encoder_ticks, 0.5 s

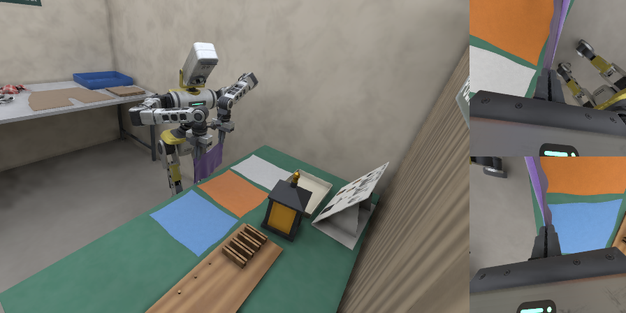R joints 98 39 -83 81 -85 104 -71, 508 -218 1036, 0 0 -100, 91 41 0, 2. L joints 127 3 -116 84 -50 75 0, 422 -28 1037, 0 0 -100, -91 -41 0, 3. Torso joints 383. Base. Camera 1303 -704 1596, -65 58 -50, 60 79 13
3168,2492,1109,2969,1079,3228,1236,2,3490,2088,724,3005,1485,2902,2053,3,383,0,0,2048

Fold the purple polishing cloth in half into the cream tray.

3168,2495,1109,2970,1079,3228,1234,0,3490,2085,725,3004,1485,2902,2055,4,383,-4,0,2082
